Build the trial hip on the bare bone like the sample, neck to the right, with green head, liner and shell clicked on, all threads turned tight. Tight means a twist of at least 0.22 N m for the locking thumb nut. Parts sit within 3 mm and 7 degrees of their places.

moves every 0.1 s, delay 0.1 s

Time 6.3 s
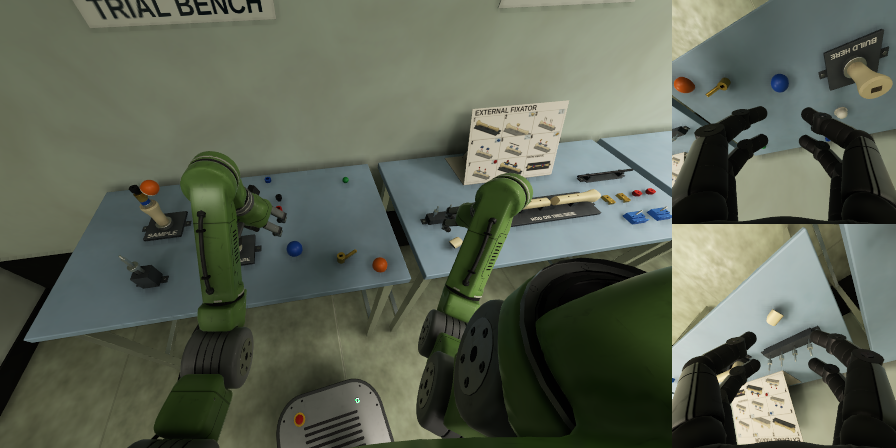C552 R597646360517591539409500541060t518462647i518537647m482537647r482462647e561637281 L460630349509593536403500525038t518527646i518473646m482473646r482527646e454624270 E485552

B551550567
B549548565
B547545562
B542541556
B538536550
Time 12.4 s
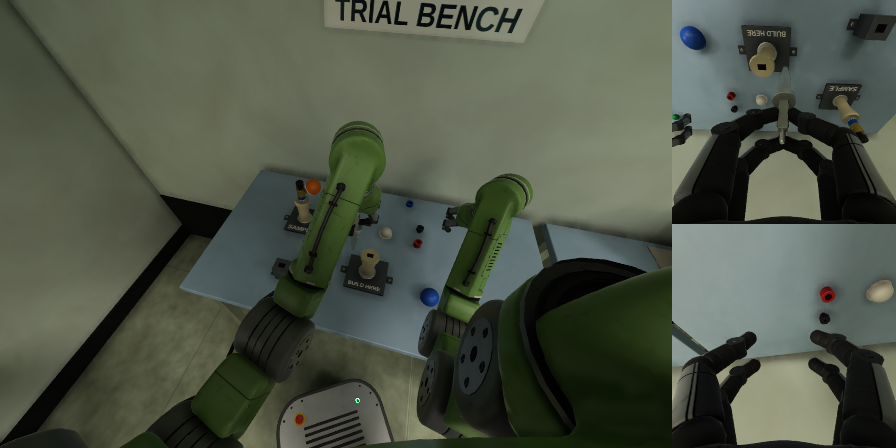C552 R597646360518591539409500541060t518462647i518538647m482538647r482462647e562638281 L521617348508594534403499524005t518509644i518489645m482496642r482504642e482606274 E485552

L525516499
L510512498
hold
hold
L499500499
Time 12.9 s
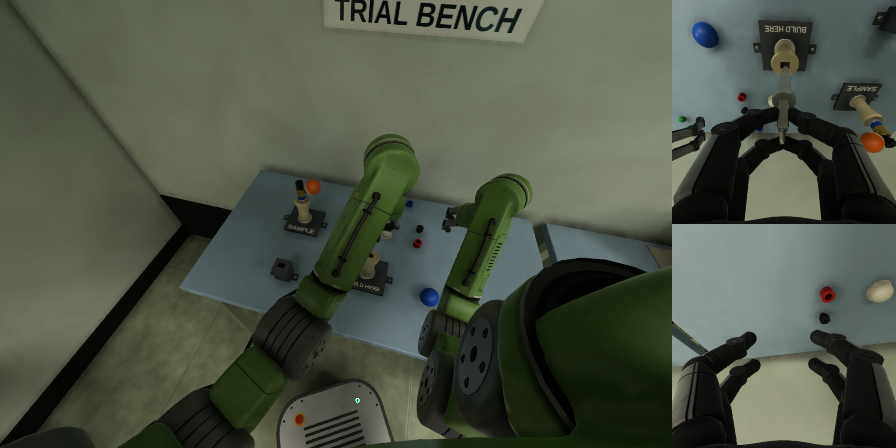C552 R597646360517591539409500541060t518462647i518538647m482538647r482462647e562638281 L531622348508594534403499525005t518509644i518489645m482496642r482504642e488607275 E485552

hold
hold
Lt500463472m500544459r500456459
hold
hold
hold
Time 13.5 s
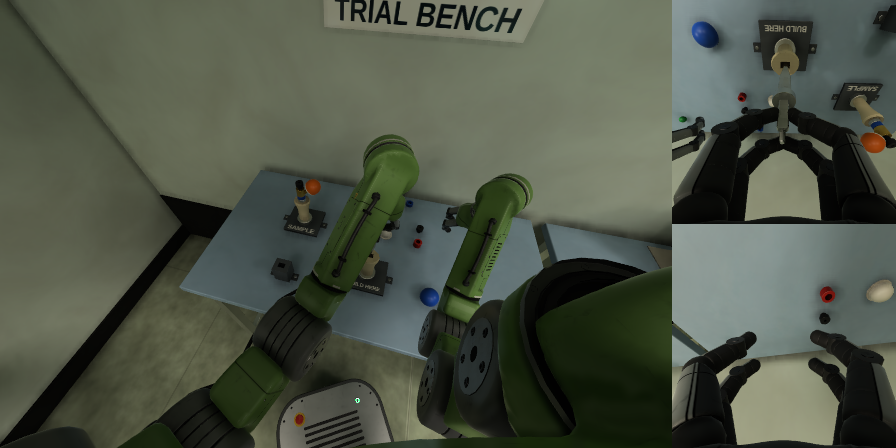C552 R597646360517591539409500541060t518462647i518538647m482538647r482462647e562638281 L531622348508594534403499525005t518509644i518489645m482496642r482504642e488607275 E485552

hold
L499498498
Le492481490
Le492482490
L499499498
hold
L498500498
L497509497501500498500
L496519496502500497500
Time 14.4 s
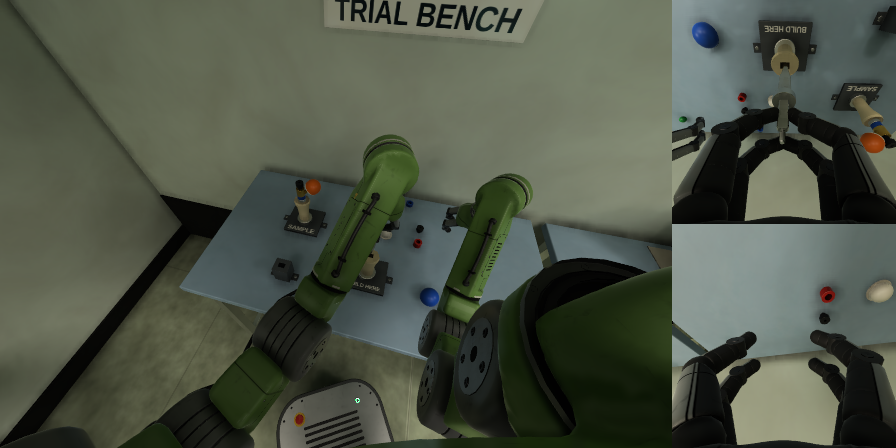C552 R597646360517591539409500541060t518462647i518538647m482538647r482462647e562638281 L531622348508594534403500525005t518509644i518489645m482496642r482504642e488607275 E485552

L497527496502500497500
L498530498
L499533499
L500533499
L500530498
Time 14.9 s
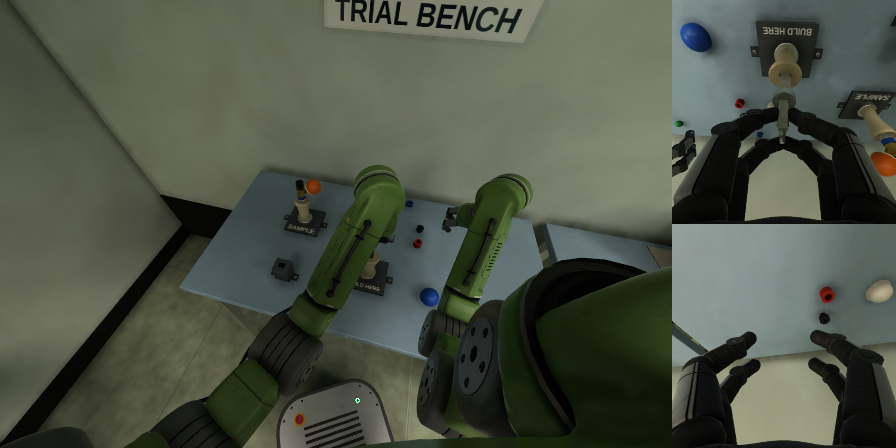C552 R597646360517591539409500541060t518462647i518538647m482538647r482462647e562638282 L530636347512592536403502525005t518509644i518489645m482496642r482504642e485617270 E485552

L499526498
L499518498
L499510498
L499505498
hold
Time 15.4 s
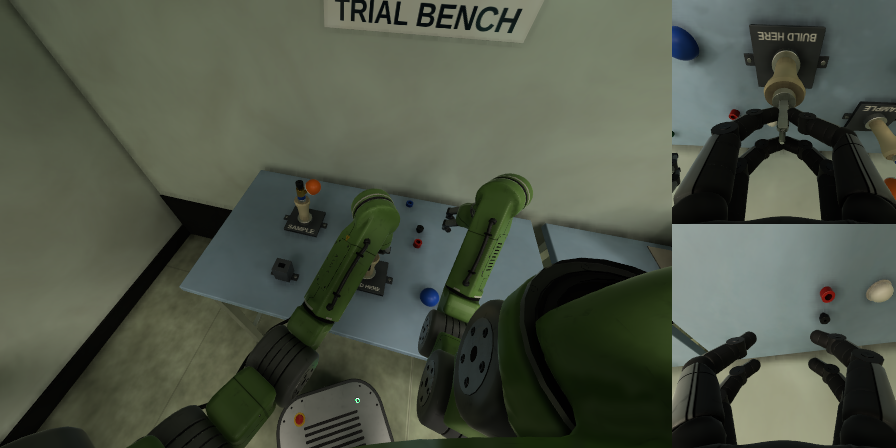C552 R597646360517591539409500541060t518462647i518538647m482538647r482462647e562638281 L530648347512592536403502525005t518509644i518489645m482496642r482504642e482623267 E485552

hold
R495502513501499500500t500497500i500503500m500503500r500497500 L499499498t500471481i500544467m500536472r500464472
R491505530t500496500i500504500m500504500r500496500 L499497498t500489495i500518492m500514493r500486493
R487509545502498499500i500504500m500504500r500496500 L498487498t500501500i500500501m500500501r500500501
R484512554504496499500 L494474497500499500500t500501500i500499500m500499500r500501500
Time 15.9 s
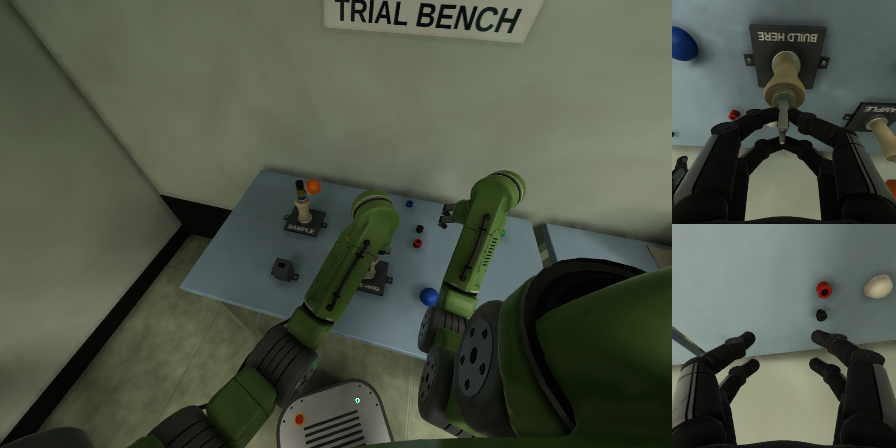C552 R596647366517590539408500540064t518460647i518539647m482539647r482461647e562637285 L530648347512592536403502525005t518510645i518488645m482495643r482505643e482623268 E485552

R482515558505495498500 L482460495500496500500t500501499i500499499m500499499r500501499
R481517559505495498500 L467455493500494501500t500501499i500499499m500499499r500501499
R481520558505495498500 L451463493499492501500t500506500i500499498m500494500r500507500
R482522558506495498500 L441475492499491501500t500513501i500489500m500485502r500515502
R483526557506495498500 L434487492499490501500t500518502i500483501m500479503r500521503
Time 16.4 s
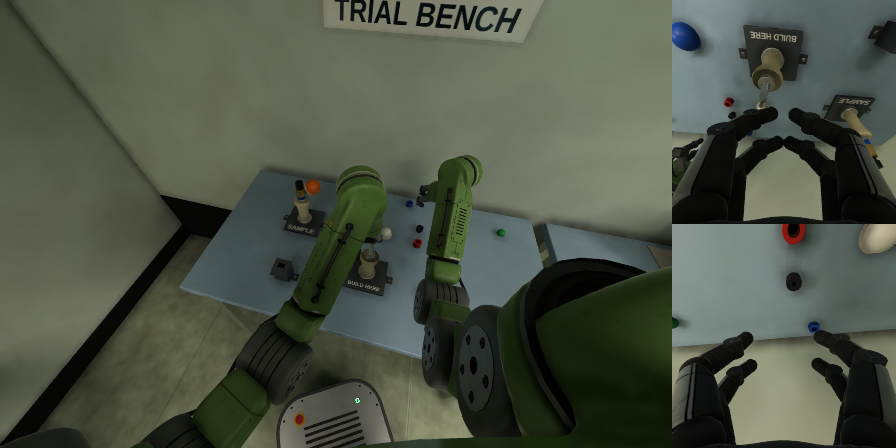C552 R587656396516588546406500533068t518458647i518542647m482542647r482458647e560633299 L518631345509592537402502518012t518513644i518485645m482492643r482508643e479617268 E485552

R484530554506495498500 L433494492499489501500t500520502i500480502m500476503r500524503e471498485
R487535547505496498500 L433500492499488501500t500514501m500482502r500518502e472497481
R491538538504497499500 L433503492500488502500m500489501
R495534523503498499500 L433506492500488502500t500503500m500495500r500505500
R499526510 L433508492500487501500
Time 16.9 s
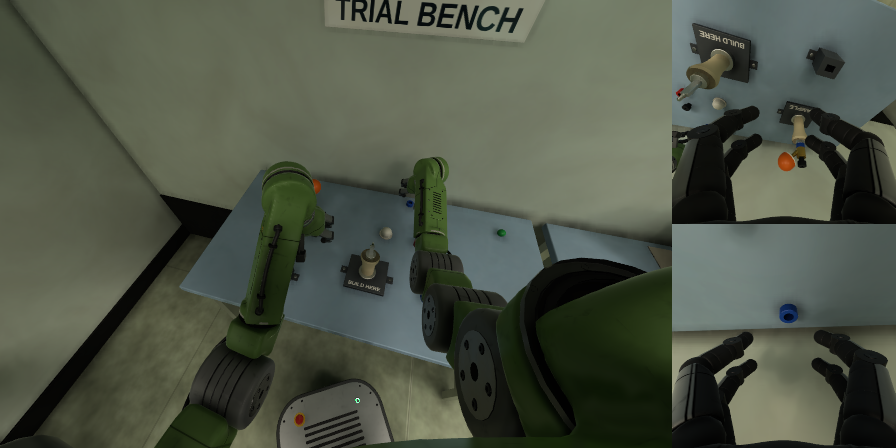C552 R580673423514584552403500526068t518458647i518542647m482542647r482458647e559625313 L485628341501593538400501499057t518537647i518463647m482465647r482536647e465616259 E485552

R500514502 L433511492501487501500
L433512492501487501500m500499500
L434514492501488502500
L435514492501489502500
L434515492501489501500
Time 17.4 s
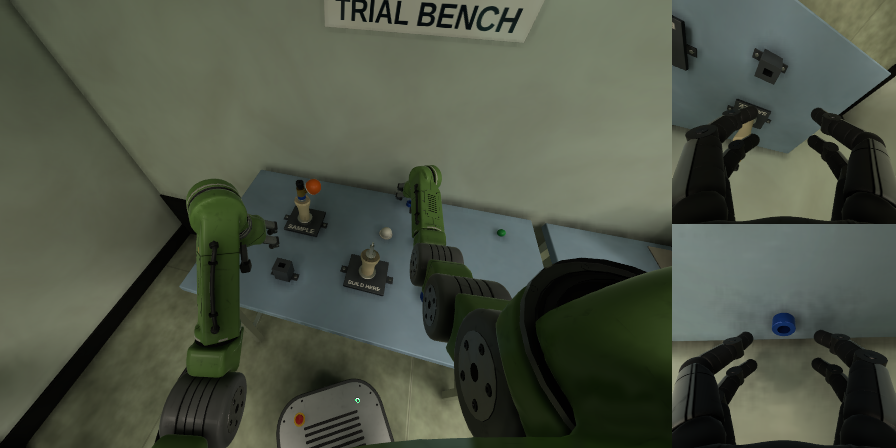C552 R580680426514583554403500525068t518458647i518542647m482542647r482458647e559623316 L450634338492592538403501477059t518538647i518463647m482462647r482538646e455622251 E485552

L434515492502489501500
L436516492502490501500
L438515492502492501500
L446513493501494501500
L458511494501495501500
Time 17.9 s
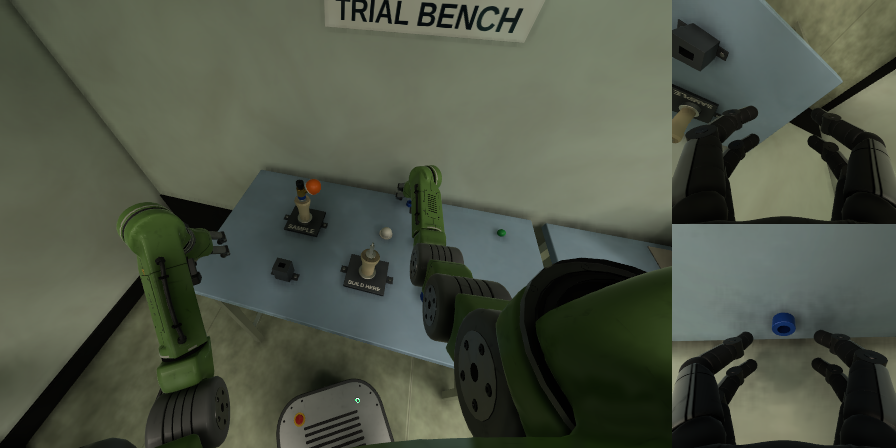C552 R580680426514583554403500525068t518458647i518542647m482542647r482458647e559623315 L417642334484591538408501461059t518538647i518463647m482462647r482538646e448627248 E485552

L476506497
R500499499
hold
hold
hold
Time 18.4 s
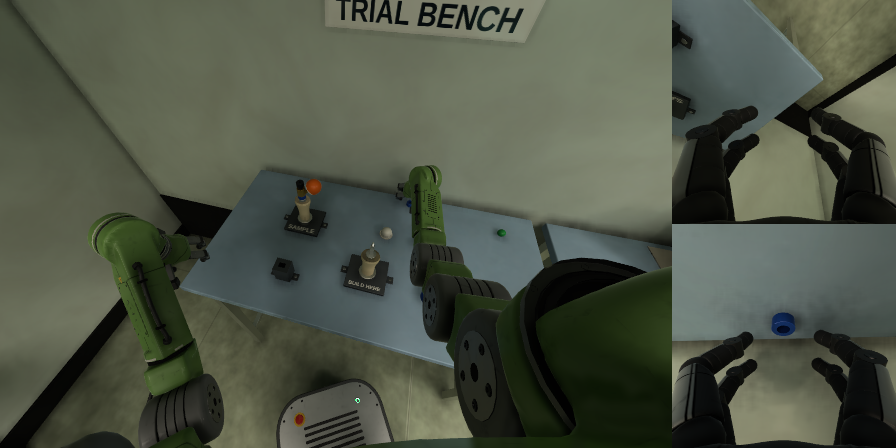C552 R580680426514583554403500525068t518458647i518542647m482542647r482458647e560623315 L406645332482591538410500457059t518538647i518463647m482462647r482538646e446628249 E485552

hold
R499498498 L500500499
hold
hold
hold
R499503499t500506500i500494500m500494500r500506500
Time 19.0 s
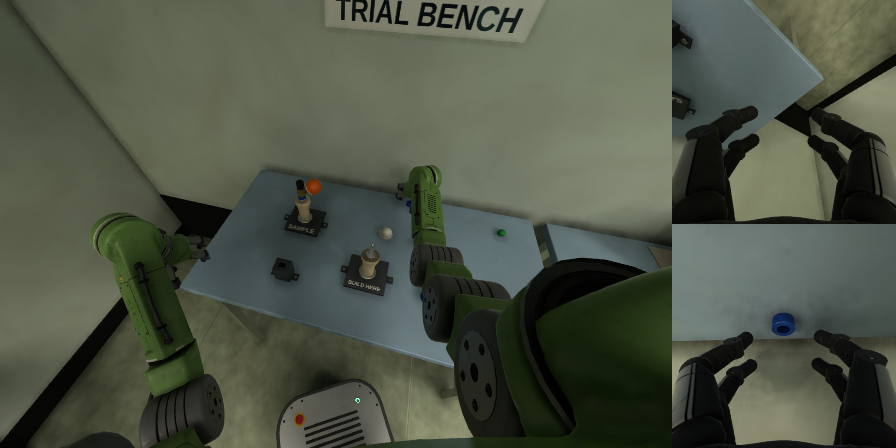C552 R580680426514583554403500525068t518458647i518542647m482542647r482458647e559623315 L406645332482591538410500457059t518538647i518463647m482462647r482538646e446628249 E485552

R499507499500499500500t500511500i500489500m500489500r500511500 L500500499
R499508499t500512500i500488500m500488500r500512500
R500507498t500512500i500488500m500488500r500512500
Rt500512500i500488500m500488500r500512500 L500499499
Rt500512500i500488500m500488500r500512500
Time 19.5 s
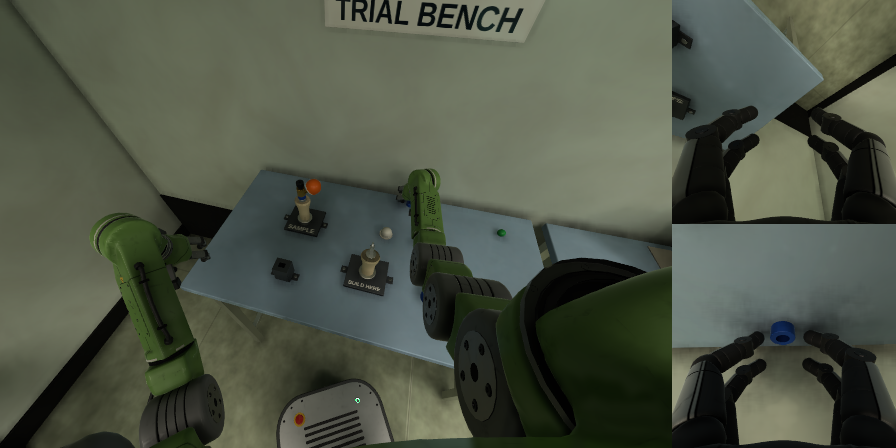C552 R579683426514583554403500524040t518473647i518528647m482528647r482472647e559623316 L406645332482591538410500457059t518538647i518463647m482462647r482538646e446628249 E485552

Rt500511500i500488500m500488500r500512500
Rt500504498i500494498m500494498r500506498
Rt500508496i500487495m500489495r500511495
R499498499t500512495i500482493m500486494r500514494
R498488497m500489496r500511496
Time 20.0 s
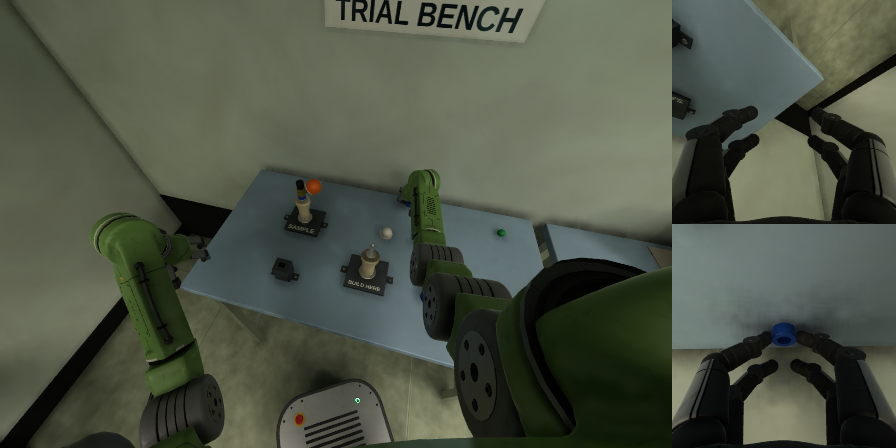C552 R579683426514583554403500524023t518481646i518520646m482513644r482487644e560623316 L406645332482591538410500457059t518538647i518463647m482462647r482538646e446628249 E485552

R496477494501501500500t500510497i500487496m500496499r500504499
R490466483501502500500t500508498i500489497m500503502r500497502
R483459471500503500500t500510497i500486496m500500501r500500501
R477457463499505500500t500511496i500483494m500497499r500503499
R474459459499506500500t500513495i500481493m500494497r500506497
